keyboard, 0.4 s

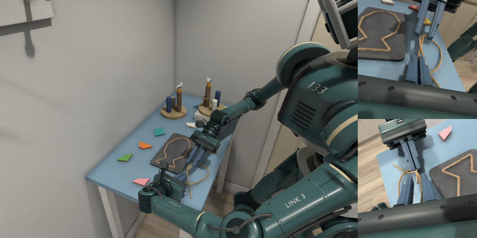R 63 613 611, -53 60 -60, -75 0 67, 17. L 26 645 565, 52 38 77, 83 1 -56, 2. Base. Camera 673, 1 56 83, 100 -2 0

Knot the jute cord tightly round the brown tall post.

R> a1 f1 s1 x17 L> x2
